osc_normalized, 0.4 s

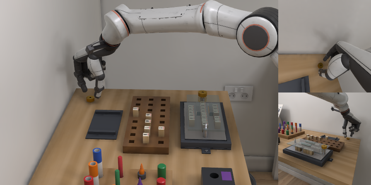R 598 -649 44, 0 -2 -100, 51 -86 2, 24, tips 21 34 177, 21 98 178, 9 62 106, -14 57 94, -31 55 85. Base. Camera 781 586 642, -25 -86 -44, -96 28 -2

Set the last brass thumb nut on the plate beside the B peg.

[0.002, -0.003, -0.040, 0.000, 0.000, 0.000, 0.65, 0.000, 0.000, 0.000, 0.000, 0.000, 0.000, 0.000, 0.000, 0.000, 0.000, 0.000, 0.000, 0.000, 0.000, 0.000, 0.000, 0.000, 0.000]
